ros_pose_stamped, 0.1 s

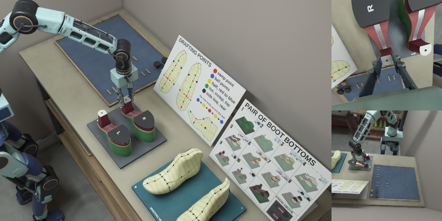R 521 -323 117, -1 2 -100, -100 1 1, 35. Base. Camera 8 -1260 1323, 39 50 -77, 79 -61 1
pose: {position: {x: 0.5206, y: -0.3232, z: 0.1168}, orientation: {x: -0.702, y: 0.712, z: 0.011, w: 0.006}}
gripper: {position: 0.0349}
base: {forward: 0.0000, left: 0.0000, turn_left: 0.000}

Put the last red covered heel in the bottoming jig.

pose: {position: {x: 0.5207, y: -0.3232, z: 0.1143}, orientation: {x: -0.702, y: 0.712, z: 0.011, w: 0.007}}
gripper: {position: 0.0224}
